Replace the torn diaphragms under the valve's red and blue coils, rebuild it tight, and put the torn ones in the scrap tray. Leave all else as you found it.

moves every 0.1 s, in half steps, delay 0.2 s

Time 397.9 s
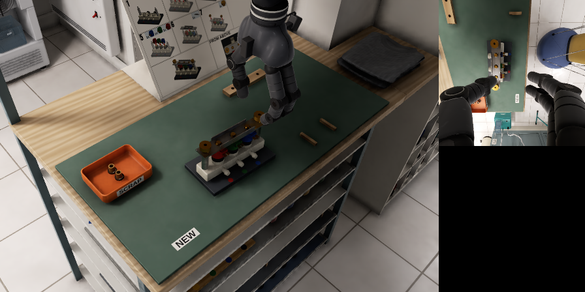C546 R529636409500600500564500424059t500458677i515540678m485540678e625517454

hold
hold
hold
hold
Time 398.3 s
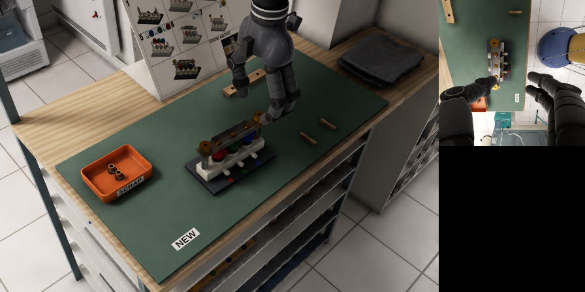C546 R529636409500600500564500423059t500458677i515540678m485540678e625517454

hold
hold
hold
hold
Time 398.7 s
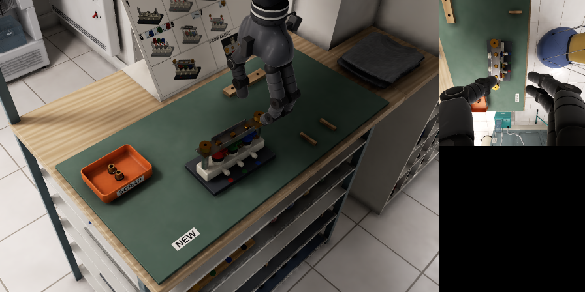C546 R529636409500600500564500423059t500458677i515540678m485540678e625517454

hold
hold
hold
hold
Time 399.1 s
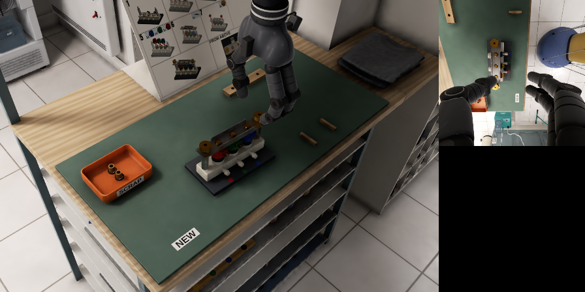C546 R529636409500600500564500423059t500458677i515540678m485540678e625517454

done
